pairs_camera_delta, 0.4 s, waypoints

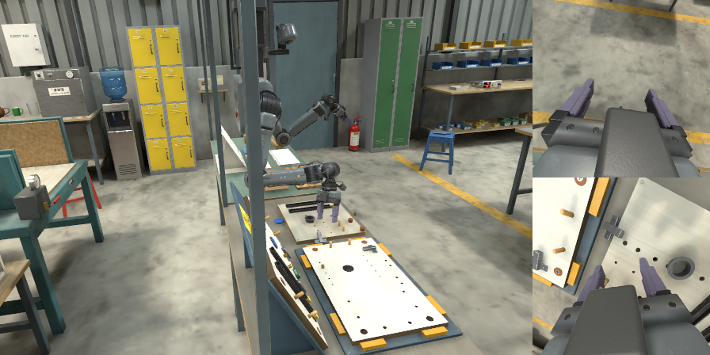R 265 176 1531, -5 99 10, -74 -10 67, 64. L 526 -359 2269, 70 58 42, 19 42 -89, 94. Base. Camera 821, -4 -93 -37

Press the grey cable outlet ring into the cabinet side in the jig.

R: position x=-56 y=-20 z=+74 rotation rx=+12.8 ry=+25.0 rz=+1.0 | L: position x=+0 y=+0 z=+0 | base forward=+0 left=+0 turn_left=+0.0
